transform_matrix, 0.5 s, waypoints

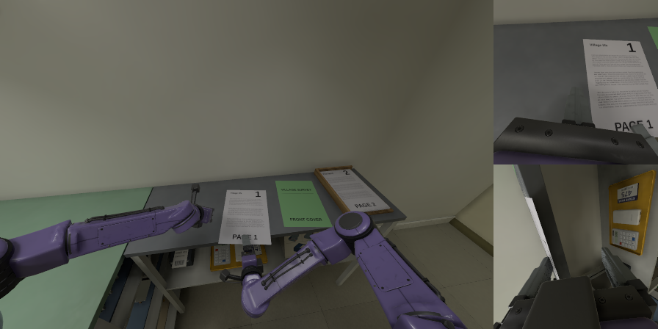R 469 -59 836, 90 0 -45, -45 0 -90, 90. L 587 80 950, 63 -24 -74, -36 -93 -1, 0. Base. Camera 136 -13 1509, 80 -12 -59, -15 -99 0
right matrix: -0.004 -0.445 0.895 0.469 -1.000 0.003 -0.003 -0.059 -0.001 -0.895 -0.445 0.836; gripper: 0.090
left matrix: 0.691 -0.359 0.627 0.587 -0.270 -0.933 -0.237 0.080 0.670 -0.006 -0.742 0.950; gripper: 0.000
base: 0.000 0.000 0.000

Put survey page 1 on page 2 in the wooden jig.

right matrix: -0.074 -0.296 0.952 0.466 -0.997 0.023 -0.070 -0.058 -0.001 -0.955 -0.297 0.858; gripper: 0.085
left matrix: 0.691 -0.359 0.627 0.587 -0.270 -0.933 -0.236 0.080 0.670 -0.006 -0.742 0.949
